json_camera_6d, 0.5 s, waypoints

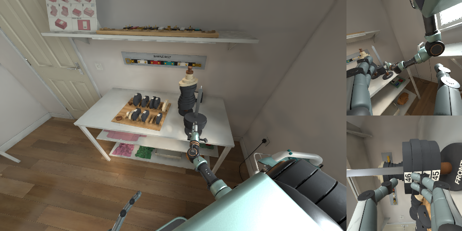R 158 72 832, 17 -67 72, 0 73 68, 27, tips 0 -22 145, 12 22 147, -12 22 147. L -79 320 354, 82 -42 37, 54 80 -27, 126, tips 0 75 145, 12 -74 147, -12 -74 147. Base. Head -26 43. Camera 784, 0 -73 -68
{"right": {"position": [0.158, 0.072, 0.832], "rotation": [0.986, 0.114, -0.120, -0.002, 0.731, 0.683], "gripper": 0.027, "thumb": [0.000, -0.022, 0.145], "index": [0.012, 0.022, 0.147], "middle": [-0.012, 0.022, 0.147]}, "left": {"position": [-0.079, 0.320, 0.354], "rotation": [0.183, -0.424, -0.887, 0.535, 0.800, -0.272], "gripper": 0.126, "thumb": [0.000, 0.075, 0.145], "index": [0.012, -0.074, 0.147], "middle": [-0.012, -0.074, 0.147]}, "base": [0.000, 0.000, 0.000], "head": [-0.451, 0.752]}

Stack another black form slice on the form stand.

{"right": {"position": [0.148, 0.084, 0.775], "rotation": [0.976, 0.206, -0.063, -0.108, 0.722, 0.684], "gripper": 0.029, "thumb": [0.000, -0.022, 0.145], "index": [0.012, 0.023, 0.147], "middle": [-0.012, 0.022, 0.147]}, "left": {"position": [-0.079, 0.320, 0.354], "rotation": [0.183, -0.424, -0.887, 0.535, 0.800, -0.272], "gripper": 0.126, "thumb": [0.000, 0.075, 0.145], "index": [0.012, -0.074, 0.147], "middle": [-0.012, -0.074, 0.147]}, "base": [0.000, 0.000, 0.000], "head": [-0.440, 0.756]}
